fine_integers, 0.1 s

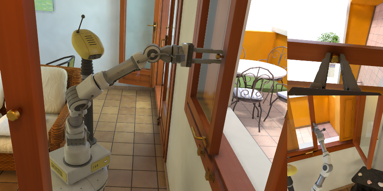R 588 261 1499, 71 71 0, 0 0 -100, 24. Camera 1052 -615 1719, -64 67 -38, 71 70 5
58776,26132,149942,-14840,6160,-6138,2446

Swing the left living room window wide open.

58745,26141,149999,-14838,6154,-6128,0
